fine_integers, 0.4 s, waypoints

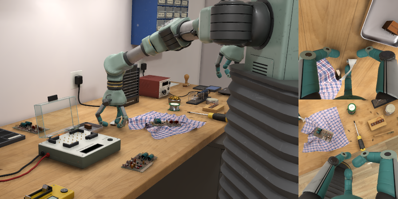R 524 3 977, 44 19 -88, -7 -97 -24, 10, tips 0 0 146, 16 9 109, -16 10 108. L 575 416 765, 0 0 -100, 0 100 0, 46, tips 0 31 133, 27 -16 133, -26 -16 132. Camera -817 650 1215, 94 -25 -23, -25 -97 4
52409,267,97706,-28395,1867,-6540,954,0,49,14623,1648,929,10873,-1629,957,10781,57538,41647,76477,15,-31383,-29,4569,0,3099,13296,2676,-1553,13260,-2632,-1562,13225

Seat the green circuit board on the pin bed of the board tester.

52408,254,97691,-28393,1871,-6540,974,0,117,14609,1660,930,10865,-1636,968,10857,60380,41374,76993,14,-31376,-19,4605,0,3143,13308,2661,-1556,13268,-2637,-1576,13216
